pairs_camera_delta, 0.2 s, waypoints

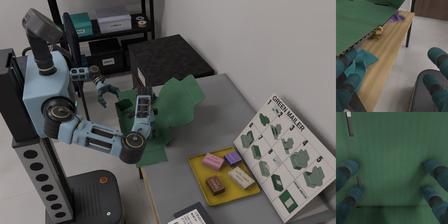R -98 87 1443, 1 75 67, -28 -64 72, 72, tips 19 -44 131, 19 44 131, -19 45 131, -19 -45 131. L -313 -63 1664, 55 76 -35, -81 39 -43, 80, tips 19 48 131, 19 -48 131, -19 -48 131, -19 48 132. Base. Camera 1815, -2 -75 -66

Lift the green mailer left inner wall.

R: position x=+0 y=+6 z=+5 rotation rx=-0.3 ry=+0.1 rz=-0.5 grip=+2 thumb thumb_x=+0 thumb_y=+0 thumb_z=+0 index index_x=+0 index_y=+1 index_z=+0 ring ring_x=+0 ring_y=-1 ring_z=+0 | L: position x=+2 y=-29 z=-35 rotation rx=-0.5 ry=+1.7 rz=+1.2 grip=+1 thumb thumb_x=+0 thumb_y=+0 thumb_z=+0 index index_x=+0 index_y=+0 index_z=+0 middle middle_x=+0 middle_y=+0 middle_z=+0 ring ring_x=+0 ring_y=+0 ring_z=+0 | base forward=+0 left=+0 turn_left=+0.0
